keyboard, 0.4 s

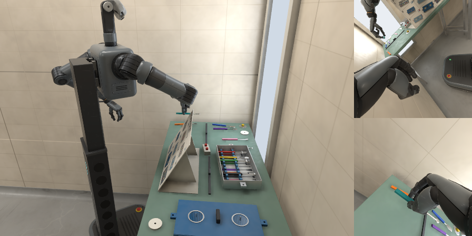R 41 670 1618, -1 100 -1, 10 1 100, 7, tips 17 35 123, 25 59 124, 6 58 124, -14 42 56. L -455 745 1677, 0 100 0, -95 0 31, 19, tips 17 -29 123, 25 -65 124, 6 -64 124, -13 -40 67. Base. Camera 810, 0 40 91, 100 1 0

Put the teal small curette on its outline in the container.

R> d34 r39 s87 k3 q1 x7
